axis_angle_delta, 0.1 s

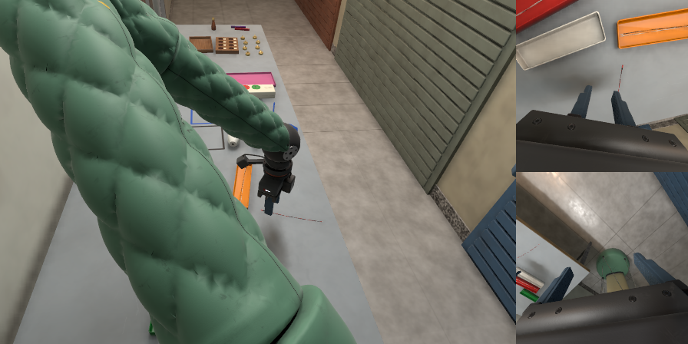R 641 31 371, 0 0 -100, 0 -100 0, 110. L 577 528 93, -1 1 -100, 100 4 -1, 36. Camera 34 334 751, 66 29 -69, 45 -89 5

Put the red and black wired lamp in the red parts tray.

right position: 0.0 0.0 0.0; rotation: 0.86 -0.48 -0.16 0.1
left position: 3.5 -1.6 0.0; rotation: -0.05 -0.04 1.00 7.6
